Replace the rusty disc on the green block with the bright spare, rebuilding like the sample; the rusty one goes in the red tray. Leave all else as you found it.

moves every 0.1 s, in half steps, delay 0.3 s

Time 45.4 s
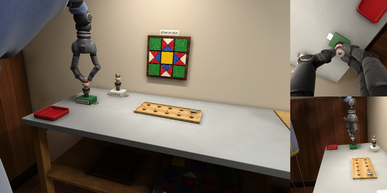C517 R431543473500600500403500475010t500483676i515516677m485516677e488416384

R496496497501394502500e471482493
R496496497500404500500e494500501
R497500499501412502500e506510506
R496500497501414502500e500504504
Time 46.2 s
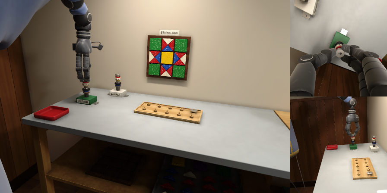C517 R430543474499600500515500401010t500483676i515516677m485516677e476407380

R498498496501426502500e506504503
R500498496500444500500
R501498497502466499500
hold
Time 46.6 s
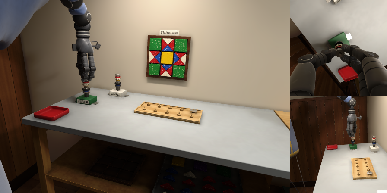C517 R429542474499600499570500428010t500483676i515516677m485516677e476408381

R501496497
hold
hold
R501496497
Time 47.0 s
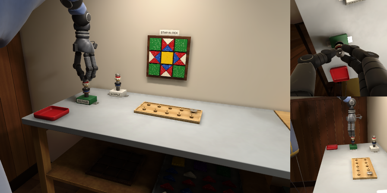C517 R429543474500600500583500444010t500483676i515516677m485516677e475406380

R501492497
R501488497
R501482497
R501472497500504500500
R502464499500508500500
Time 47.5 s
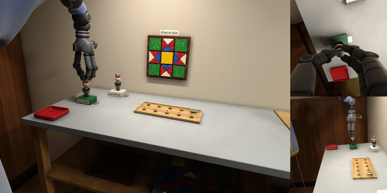C517 R429542474500600500583500444010t500483676i515516677m485516677e475406380

R511464499500520500500
R520468496499530498500
R531474495498536501500
R537480494498540501500
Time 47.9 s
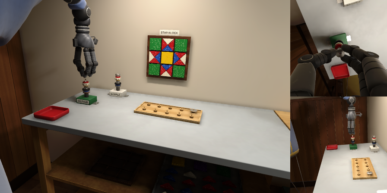C517 R430536474500600500581500441010t500484676i515516677m485516677e475404378

R539488493500540500500
R539490493499538498500
R539494493499538498500
R541496492499538498500
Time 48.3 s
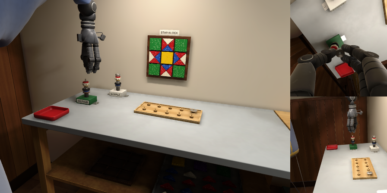C517 R437532473499600500562500421010t500484676i515516677m485516677e482404376

R541498492500538500500
R542498493499538498500
R540500494499538498500
R537502494499538498500
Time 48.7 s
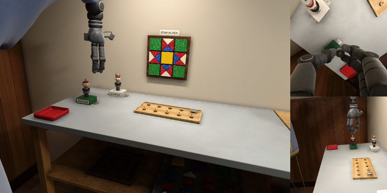C517 R446531471499600500537500407010t500484676i515516677m485516677e490405374

R539502493499538498500
R539502493499538498500
R539502493500538500500t500521490m500482492
R539506493500538500500
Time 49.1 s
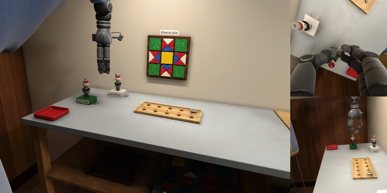C517 R455532470500600499510499400010t500484676i515516677m485516677e498408373

R541506492499540498500
R539506493499540498500
R537506494499538498500e531516495
R539508493499538498500e531518495
